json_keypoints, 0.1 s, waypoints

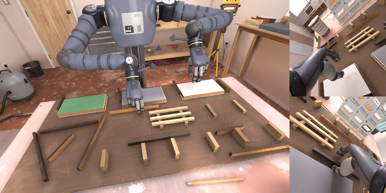R 528 -31 32, 1 1 -100, 100 0 1, 30, tips 16 27 123, 23 72 125, 6 72 125, -10 40 60, -22 40 54. L 481 247 134, 0 0 -100, -100 -1 0, 39, tips 15 -20 125, 24 -74 126, 7 -74 126, -10 -40 66, -21 -39 60. Base. Camera 1009 -45 482, -78 7 -63, 14 99 -6
{"right": {"points": [527.2, -31.9, 151.7, 502.7, -31.2, 31.5, 552.9, -31.4, 31.8], "thumb": [15.6, 26.7, 123.4], "index": [23.5, 72.0, 125.1], "middle": [5.9, 72.1, 125.0], "ring": [-9.9, 40.4, 60.3], "little": [-21.8, 39.8, 54.2]}, "left": {"points": [481.2, 247.8, 254.4, 451.2, 247.0, 134.5, 510.3, 247.5, 134.3], "thumb": [15.2, -19.7, 124.8], "index": [24.0, -73.6, 125.5], "middle": [6.7, -74.0, 125.7], "ring": [-9.7, -40.1, 65.7], "little": [-21.4, -39.2, 59.6]}, "base": [0.0, 0.0, 0.000]}

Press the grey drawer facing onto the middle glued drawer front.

{"right": {"points": [527.4, -30.9, 151.2, 495.5, -30.9, 31.5, 556.7, -31.1, 30.8], "thumb": [14.6, 16.8, 124.4], "index": [23.5, 73.1, 125.0], "middle": [5.9, 73.2, 125.0], "ring": [-9.9, 40.7, 61.9], "little": [-21.3, 39.7, 58.1]}, "left": {"points": [481.5, 248.4, 254.0, 451.5, 247.6, 134.1, 510.7, 248.1, 133.9], "thumb": [15.3, -19.1, 124.8], "index": [24.5, -73.7, 125.5], "ring": [-9.7, -40.2, 65.5], "little": [-21.3, -39.5, 59.0]}}
